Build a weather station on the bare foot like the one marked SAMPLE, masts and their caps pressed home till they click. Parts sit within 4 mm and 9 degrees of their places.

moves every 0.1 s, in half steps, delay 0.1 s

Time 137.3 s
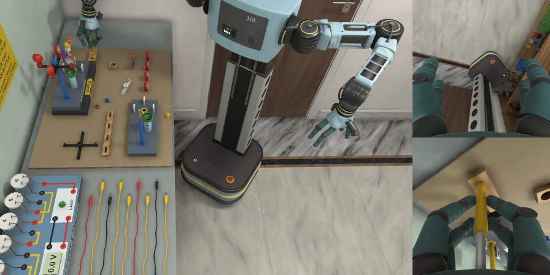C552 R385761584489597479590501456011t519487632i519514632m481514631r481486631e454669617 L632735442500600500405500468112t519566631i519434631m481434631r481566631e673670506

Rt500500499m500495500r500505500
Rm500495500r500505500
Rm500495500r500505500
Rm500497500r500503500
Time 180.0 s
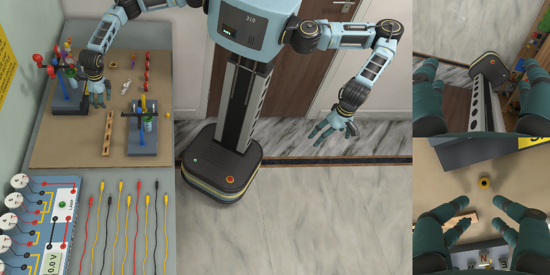C552 R413768501503600500516500599031t519476631i519523631m481524631r481476631e438698571 L632735442500600500405500468112t519566631i519434631m481434631r481566631e673670506

R495520509500492502500
hold
hold
hold
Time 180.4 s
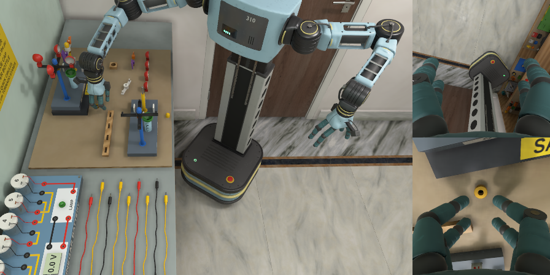C552 R412772502502600500511500599031t519476631i519523631m481524631r481476631e438699571 L632735442500600500405500468112t519566631i519434631m481434631r481566631e673670506

hold
hold
R502498500
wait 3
R498510502
R494520503
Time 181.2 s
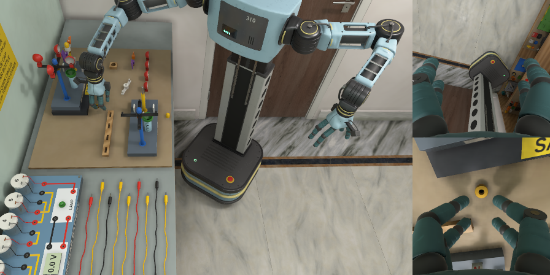C552 R412772502502600500511500599031t519476631i519523631m481524631r481476631e438699571 L632735442500600500405500468112t519566631i519434631m481434631r481566631e673670506

R494526503
R496524503
R498516502
hold
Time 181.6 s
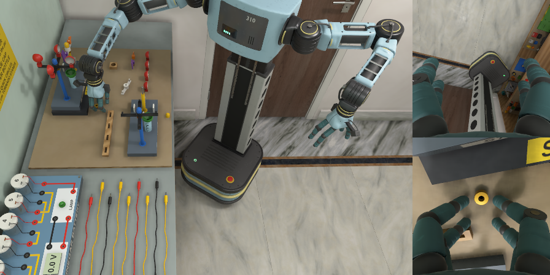C552 R411776502502600500511500599031t519476631i519523631m481524631r481476631e439701570 L632735442500600500405500468112t519566631i519434631m481434631r481566631e673670506

hold
hold
hold
Rt500505500i500495500m500495500r500505500
hold
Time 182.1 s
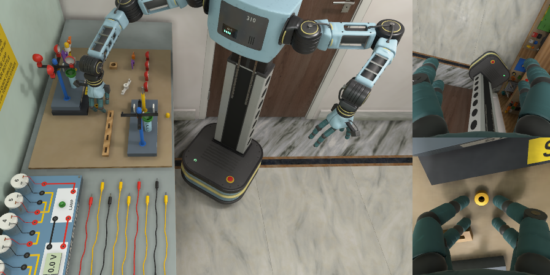C552 R411776502501600500511500599031t519477631i519524631m481524631r481476631e439701570 L632735442500600500405500468112t519566631i519434631m481434631r481566631e673670506

Rt500505500m500495500r500505500
Rt500505500i500494500m500495500r500505500
Rt500505500m500495500r500505500
Rt500505500i500494500m500495500r500505500
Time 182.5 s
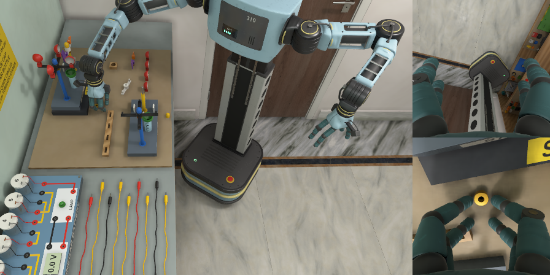C552 R411776502501600500511500599022t519483631i519520631m481518631r481482631e439701570 L632735442500600500405500468112t519566631i519434631m481434631r481566631e673670506

Rt500505500i500494500m500495500r500505500
Rt500505500i500494499m500495500r500505500
Rt500500499i500498499m500495500r500505500
Rt500499500m500495500r500505500
